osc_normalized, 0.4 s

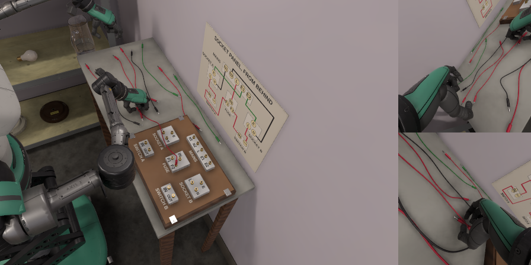R 546 137 7, 2 -12 -99, 100 9 1, 5, tips 18 32 106, 18 62 108, 6 43 74, -10 40 66, -22 40 59. L 547 439 140, -1 0 -100, -91 42 1, 37, tips 15 -11 112, 15 -82 113, 6 -44 74, -10 -40 66, -21 -39 60. Base. Camera 332 -565 900, 35 46 -82, 87 -48 10

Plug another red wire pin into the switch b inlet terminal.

[0.007, 0.000, -0.023, 0.000, 0.000, 0.000, 0.89, 0.000, 0.000, 0.000, 0.000, 0.000, 0.000, 0.000, 0.000, 0.000, 0.000, 0.000, 0.000, 0.000, 0.000, 0.000, 0.000, 0.000, 0.000, 0.000, 0.000, 0.000, 0.23, 0.000, 0.000, 0.000, 0.000, 0.000, 0.000, 0.000, 0.000, 0.000, 0.000, 0.000, 0.000, 0.000, 0.000, 0.000, 0.000, 0.000, 0.000]
